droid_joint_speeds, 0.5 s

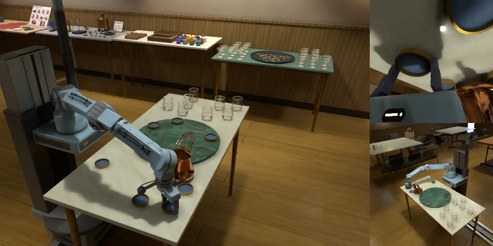R joints 29 78 31 38 -56 81 -92, 731 -248 15, 1 0 -100, -86 51 0, 67. Torso joints 483. Base. Camera 1137 -1025 827, -34 81 -47, 92 39 0

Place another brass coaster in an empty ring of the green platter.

[0.20, -0.38, 0.14, 0.76, -0.04, -0.28, 0.41, 0.20, 0.002, 0.000, 0.000, 0.000]
